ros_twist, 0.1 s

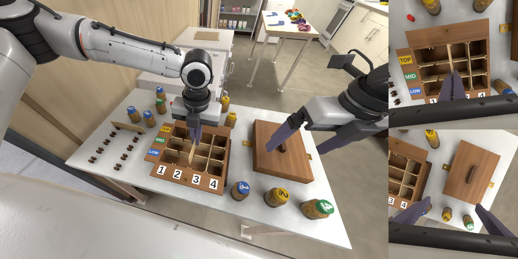R 397 -199 188, 11 2 -99, 21 -98 0, 128. L 403 83 107, 0 0 -100, 0 -100 0, 3. Base. Head 15 51. Camera 143 20 501, 61 16 -78, 26 -97 0

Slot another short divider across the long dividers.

right_twist: {linear: {x: 0.000, y: 0.000, z: 0.000}, angular: {x: 0.00, y: 0.00, z: 0.00}}
right_gripper: {position: 0.128}
left_twist: {linear: {x: -0.002, y: 0.003, z: -0.071}, angular: {x: 0.00, y: 0.00, z: 0.00}}
left_gripper: {position: 0.000}
cmd_vel: {linear: {x: 0.000, y: 0.000}, angular: {z: 0.00}}
head: {pan: 0.00, tilt: 0.00}
